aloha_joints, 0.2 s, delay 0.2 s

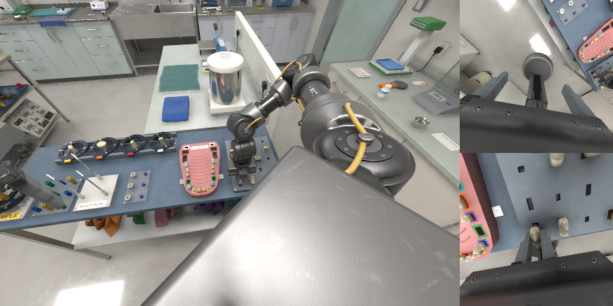R joints 78 58 -119 125 -60 -27 9, 331 -362 54, 0 0 -100, -62 -79 0, 18. L joints 138 20 -100 125 -67 40 -160, 371 112 463, 0 0 -100, 0 -100 0, 110. Torso joints 911. Base. Head -47 52. Camera 102 -55 716, 43 -45 -78, -73 -69 0
[2.408, 0.342, -1.749, 2.189, -1.164, 0.699, -2.788, 1.00, 1.360, 1.011, -2.073, 2.178, -1.040, -0.466, 0.162, 0.16, 0.911, 0.000, 0.000, 0.000, -0.813, 0.901]

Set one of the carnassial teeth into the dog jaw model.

[2.407, 0.343, -1.752, 2.185, -1.165, 0.699, -2.794, 1.00, 1.501, 0.945, -2.003, 2.161, -1.177, -0.299, 0.259, 0.00, 0.910, 0.000, 0.000, 0.000, -0.813, 0.901]
